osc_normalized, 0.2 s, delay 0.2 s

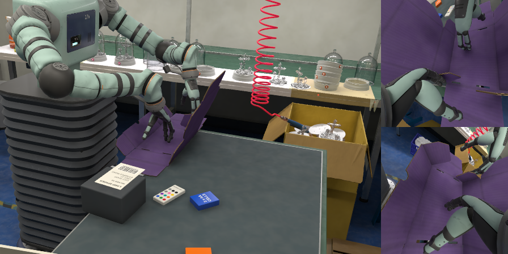R 446 -151 859, -16 -27 -95, 50 81 -32, 81, tips 13 -11 103, 18 89 104, 3 90 105. L 494 40 900, -22 18 -96, -72 63 29, 69, tips 13 2 105, 17 -79 105, 3 -81 106. Base. Camera 899 -1275 1416, -26 88 -39, 95 30 4

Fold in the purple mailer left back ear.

[0.001, -0.002, -0.001, 0.000, 0.000, 0.000, -1.00, 0.000, 0.000, 0.000, 0.000, 0.000, 0.000, 0.000, 0.000, 0.000, 0.078, -0.075, -0.076, -0.041, -0.032, -0.112, -0.72, 0.000, 0.000, 0.000, 0.000, 0.000, 0.000, 0.004, 0.004, -0.006, 0.000, 0.000, 0.000]
